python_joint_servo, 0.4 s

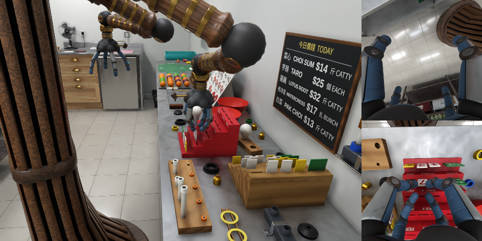R joints 48 65 -118 113 55 -76 56, 508 -136 127, 0 1 -100, 94 34 0, 34, tips 0 -28 178, 26 0 178, 0 27 178, -27 0 178. L joints -23 63 109 139 -58 -98 -28, 299 503 278, 0 0 -100, 0 -100 0, 195, tips 0 110 179, 110 0 179, 0 -110 179, -110 0 179. Torso joints 619. Base. Camera -86 -1006 602, 46 79 -39, 87 -50 2
right.servo_j([0.845, 1.136, -2.067, 1.973, 0.964, -1.325, 0.970])
right.gripper.move(0.034)
right.move_thumb(0.000, -0.028, 0.178)
right.move_index(0.026, 0.000, 0.178)
right.move_middle(0.000, 0.027, 0.178)
right.move_ring(-0.027, 0.000, 0.178)
left.servo_j([-0.400, 1.103, 1.907, 2.422, -1.017, -1.717, -0.491])
left.gripper.move(0.195)
left.move_thumb(0.000, 0.110, 0.179)
left.move_index(0.110, 0.000, 0.179)
left.move_middle(0.000, -0.110, 0.179)
left.move_ring(-0.110, 0.000, 0.179)
torso.move(0.619)
base.move(0.000, 0.000, 0.000)

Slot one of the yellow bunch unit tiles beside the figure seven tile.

right.servo_j([0.971, 1.181, -1.944, 1.988, 1.059, -1.402, 1.158])
right.gripper.move(0.036)
right.move_index(0.028, 0.000, 0.178)
right.move_middle(0.000, 0.028, 0.178)
right.move_ring(-0.029, 0.000, 0.179)
